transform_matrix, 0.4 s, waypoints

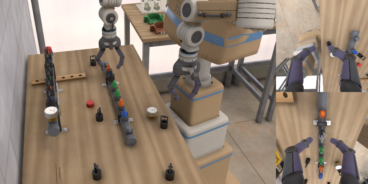R 384 -139 114, -1 0 -100, -97 26 1, 50, tips 0 -35 146, 0 31 147. L 290 272 180, 1 0 -100, 97 -24 1, 35, tips 0 26 146, 0 -26 147. Base. Camera 887 1036 840, -40 -73 -56, -88 47 1
right matrix: -0.256 -0.967 -0.007 0.384 -0.967 0.256 0.002 -0.139 -0.001 0.007 -1.000 0.114; gripper: 0.050; thumb: 0.000 -0.035 0.146; index: 0.000 0.031 0.147
left matrix: 0.237 0.971 0.006 0.290 0.971 -0.237 0.003 0.272 0.004 0.005 -1.000 0.180; gripper: 0.035; thumb: 0.000 0.026 0.146; index: 0.000 -0.026 0.147
base: 0.000 0.000 0.000

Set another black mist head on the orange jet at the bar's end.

right matrix: -0.660 -0.751 -0.006 0.382 -0.751 0.660 0.003 -0.217 0.001 0.006 -1.000 0.123; gripper: 0.059; thumb: 0.000 -0.037 0.146; index: 0.000 0.037 0.147
left matrix: 0.237 0.972 0.006 0.289 0.972 -0.237 0.002 0.272 0.004 0.006 -1.000 0.180; thumb: 0.000 0.027 0.146; index: 0.000 -0.026 0.146
